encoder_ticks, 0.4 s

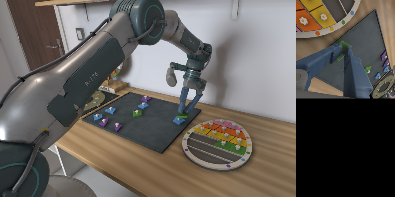R joints -37 58 61 7 80 -43, 517 408 75, -33 -11 -94, -93 22 30, 12. Torso joints 150. Base. Camera 226 -283 496, 19 88 -43, 97 -24 -7
1622,2707,2742,2123,2960,1556,12,150,0,0,2048

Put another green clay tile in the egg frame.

1714,2628,2901,2222,2829,1842,9,150,0,0,2048
